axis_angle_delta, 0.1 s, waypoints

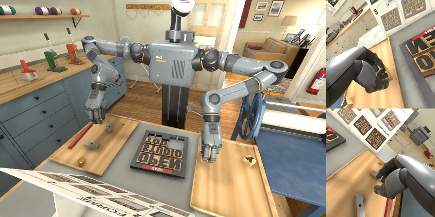R 505 -232 112, 0 0 -100, 100 9 0, 18, tips 17 30 123, 25 64 125, 6 64 125, -13 40 67. L 508 260 58, 0 1 -100, -96 -30 0, 33, tips 17 -22 123, 26 -72 125, 6 -72 124, -13 -40 61. Base. Camera 945 201 538, -80 -23 -55, -29 96 2

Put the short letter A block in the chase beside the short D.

right position: 0.0 0.0 0.0; rotation: 0.05 0.75 -0.65 0.1; gripper: 1.9; thumb: 0.0 0.0 0.0; index: 0.0 0.0 0.0; middle: 0.0 -0.1 -0.1; ring: 0.0 0.0 0.0
left position: -0.7 -2.9 2.2; rotation: 0.00 0.00 -1.00 22.8; gripper: 1.9; thumb: 0.1 -1.3 -0.2; index: -0.1 0.7 -0.1; middle: 0.0 0.6 -0.2; ring: 0.0 -0.1 -0.4
base: 0.0 0.0 0.0
